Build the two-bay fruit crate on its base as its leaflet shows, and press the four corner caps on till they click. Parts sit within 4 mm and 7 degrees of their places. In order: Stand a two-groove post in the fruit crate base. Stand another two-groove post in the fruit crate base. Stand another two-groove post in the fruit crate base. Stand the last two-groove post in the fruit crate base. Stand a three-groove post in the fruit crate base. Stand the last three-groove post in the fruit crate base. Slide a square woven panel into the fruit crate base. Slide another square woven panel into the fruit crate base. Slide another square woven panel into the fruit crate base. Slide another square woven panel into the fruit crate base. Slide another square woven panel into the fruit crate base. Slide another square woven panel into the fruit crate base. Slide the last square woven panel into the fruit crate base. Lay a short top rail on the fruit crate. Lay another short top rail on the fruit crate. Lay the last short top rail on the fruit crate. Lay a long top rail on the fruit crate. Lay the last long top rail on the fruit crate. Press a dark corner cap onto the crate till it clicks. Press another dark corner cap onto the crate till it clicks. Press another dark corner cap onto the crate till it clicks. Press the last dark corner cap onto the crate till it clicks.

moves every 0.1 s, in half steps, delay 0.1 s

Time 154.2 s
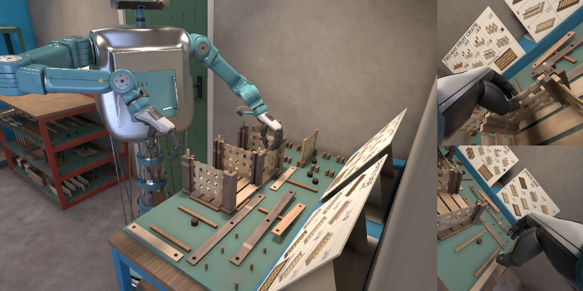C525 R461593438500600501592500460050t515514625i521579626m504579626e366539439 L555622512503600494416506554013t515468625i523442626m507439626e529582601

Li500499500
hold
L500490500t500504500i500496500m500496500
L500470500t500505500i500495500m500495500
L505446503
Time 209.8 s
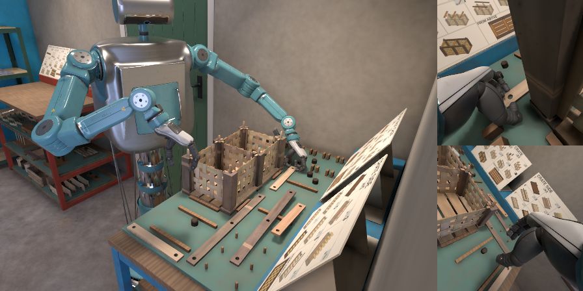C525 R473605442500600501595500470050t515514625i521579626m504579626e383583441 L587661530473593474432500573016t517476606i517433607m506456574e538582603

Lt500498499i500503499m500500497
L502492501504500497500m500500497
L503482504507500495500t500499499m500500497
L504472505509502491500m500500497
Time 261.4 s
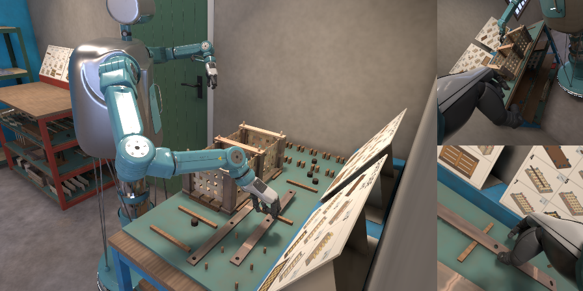C525 R541645435513598517581500441025t515519624i515575625m506544574e447585414 L492593631500600501464499593025t517481607i517425607m506457574e418556667

hold
hold
R502510501
R504524502
R504532500
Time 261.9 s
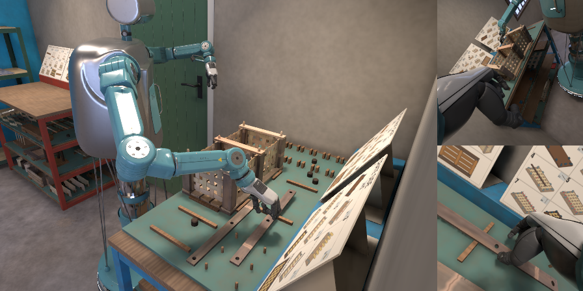C525 R541647435513598517581500441025t515519624i515575625m506544574e447586414 L492593631500600501464499593025t517481607i517425607m506457574e418556667

R504532500502498501500i500499500
R502530501t500501500
R500526500500500500500
R500518500
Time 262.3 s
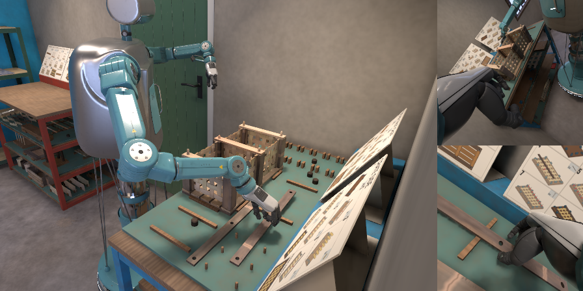C525 R542652435513598518581500442025t515519624i515574625m506544574e448589417 L492593631500600501464499593025t517481607i517425607m506457574e418556667

R500510500
hold
hold
R500500500t500502500i500497500
Rt500504500i500495500
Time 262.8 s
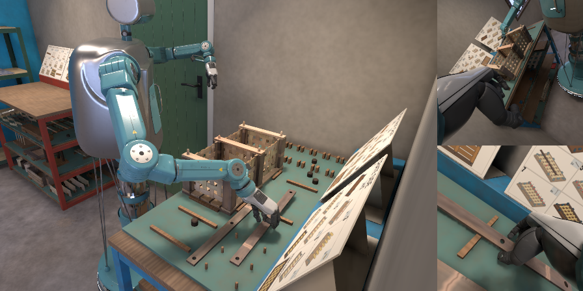C525 R542655435513598518581500441024t515520624i515574625m506544574e448590418 L492593631500600501464499593025t517481607i517425607m506457574e418556667

Rt500504500i500495500
Rt500504500i500495500
Rt500504500i500495500
Ri500494500
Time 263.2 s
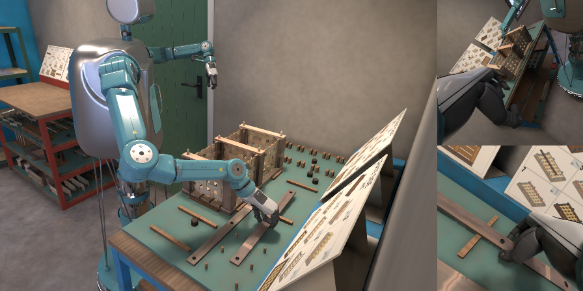C525 R542655435513598518581500441017t516524624i515568626m506544574e448590418 L492593631500600501464499593025t517481607i517425607m506457574e418556667

Rt500499500i500498500
Rt500510498i501489497m500500499
Rt501521494i503479493m500500497
Rt503529490i505473489
R500496500m500500497
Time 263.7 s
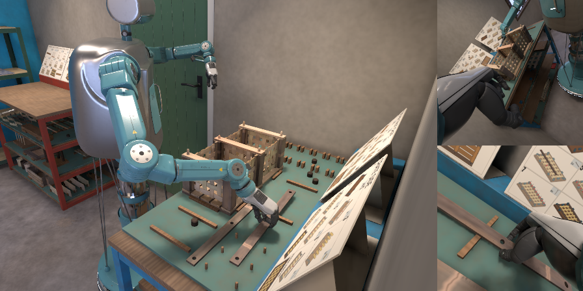C525 R542655435513598518581500441013t515526624i515565625m507544572e448590418 L492593631500600501464499593025t517481607i517425607m506457574e418556667

R500480500t503528490i502472488m500500497
R501460503m500500497
R499440518t504528490m500500497
R497426535
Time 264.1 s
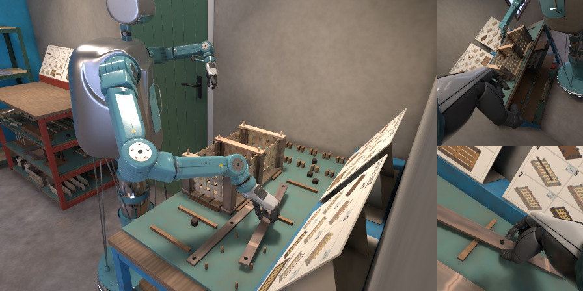C525 R542650436513598518581500441012t513527624i519565625m507544568e448589417 L492593631500600501464499593025t517481607i517425607m506457574e418556667

R495420554499500502500t508528490i501473489m500500497
R496420571
R494426581499502502500m500500497e533502518
R495428584
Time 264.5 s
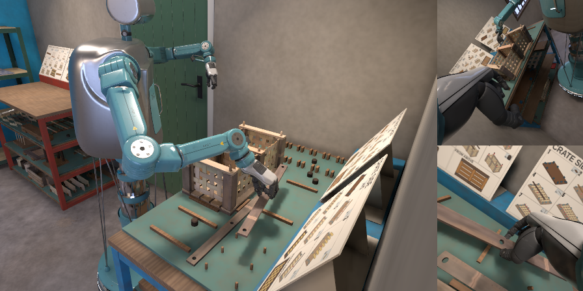C525 R541633448513598517581500441012t514527624i522565626m507544565e450586416 L492593631500600501464499593025t517481607i517425607m506457574e418556667

R494430586499502502500t507528490i498472488m500501498
R494430586498500504500
R494430586t509528490
R494430586497500501500
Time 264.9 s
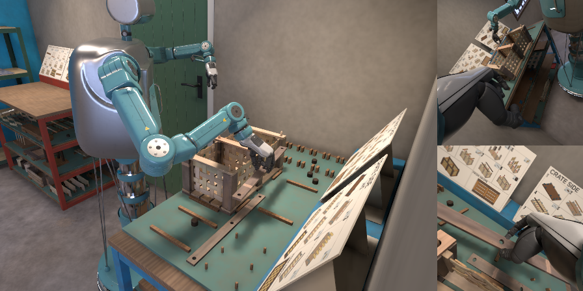C525 R540619465512598516580500440013t516527624i520565626m507545563e459588423 L492593631500600501464499593025t517481607i517425607m506457574e418556667

R493434583497502501500
R494440579
R496452571499500502500e550490555
R496468562
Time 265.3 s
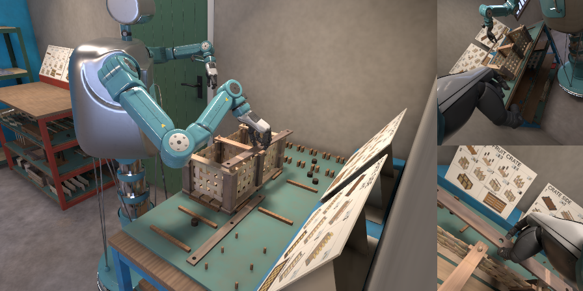C525 R538606482511598514579500439013t521526624i520565626m507545563e471589435 L492593631500600501464499593025t517481607i517425607m506457574e418556667

R497490544
R498506529
R500508513
R500504504
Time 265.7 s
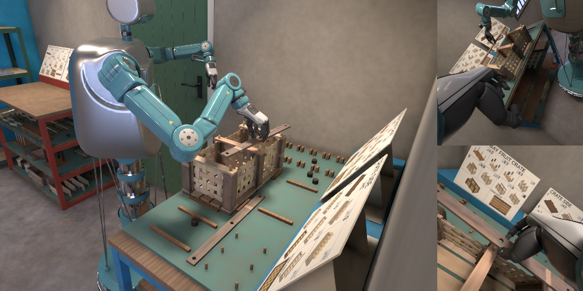C525 R538604490511598514580500439013t521526624i520565626m507545563e477589443 L492593631500600501464499593025t517481607i517425607m506457574e418556667

hold
hold
hold
R500514496502492496500
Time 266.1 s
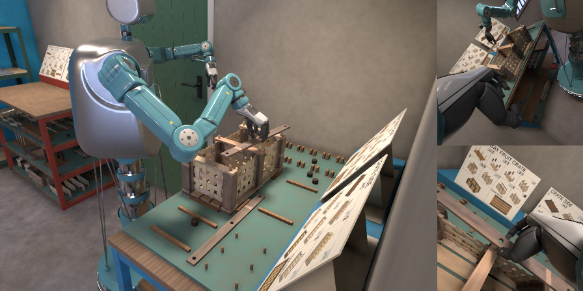C525 R538604491511598514580500439013t521526624i520565626m507545563e477589443 L492593631500600501464499593025t517481607i517425607m506457574e418556667

R499524493501484494500
R499520493501486494500
hold
hold
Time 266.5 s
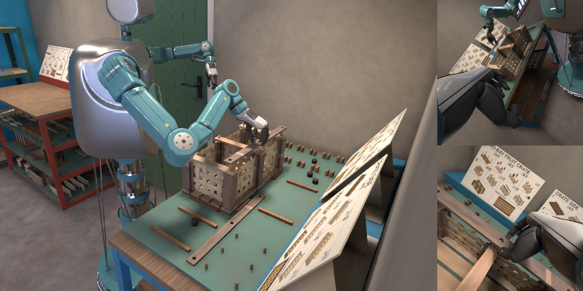C525 R538608489513598516584497446013t521526624i520565626m507545563e474590440 L492593631500600501464499593025t517481607i517425607m506457574e418556667

Rt501529490i500473489
hold
R500500500499500502500
R502502501
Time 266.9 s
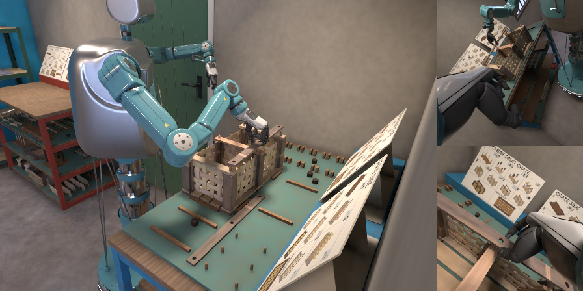C525 R538608490513598516584498446013t519527624i521565626m507545563e473590439 L492593631500600501464499593025t517481607i517425607m506457574e418556667

R502506501499500502500t504528490i499472488
R500510500
R500512500
R500512500i505474490
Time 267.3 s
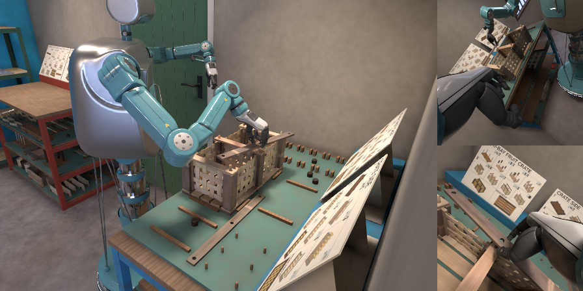C525 R538609490512598515584498446013t522527624i515565625m507545563e473590440 L492593631500600501464499593025t517481607i517425607m506457574e418556667

R500510500
R500510500t499528490
R500512500
R500514500t498528490i502472489
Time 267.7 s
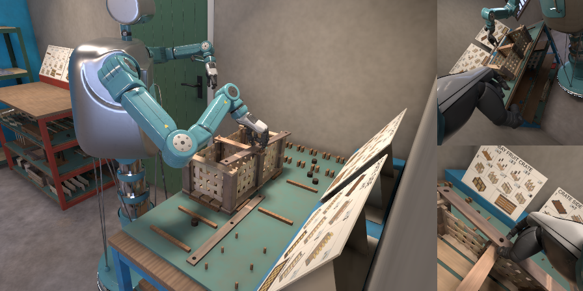C525 R538612490512598515584498446013t522527624i518565626m507545563e472591440 L492593631500600501464499593025t517481607i517425607m506457574e418556667

R500510500
R498506499
hold
hold
R500496500
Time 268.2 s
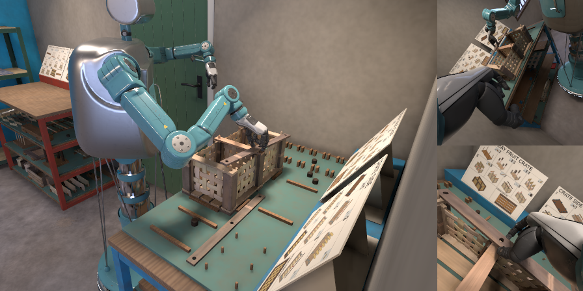C525 R538613490513598515584498446013t522527624i519565626m507545563e472592439 L492593631500600501464499593025t517481607i517425607m506457574e418556667

R500486500
R500476500
R500474500
R500484500t497528490i501472488
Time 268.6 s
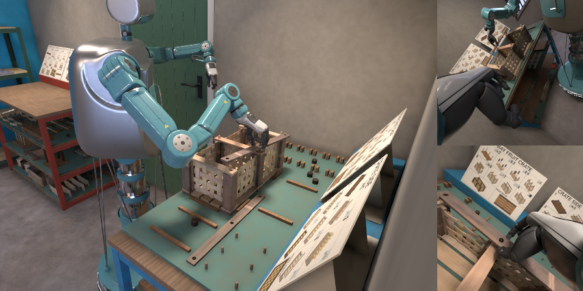C525 R538610489512598515584498446013t522527624i519566626m507545563e473591440 L492593631500600501464499593025t517481607i517425607m506457574e418556667

hold
R499498502
hold
hold
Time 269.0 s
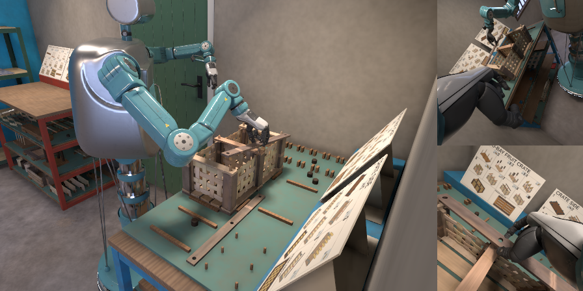C525 R538608489512598515584498445013t522527624i523566626m507545563e473591440 L492593631500600501464499593025t517481607i517425607m506457574e418556667

R499488502
R500474500
R500466500
R499472502500496500500
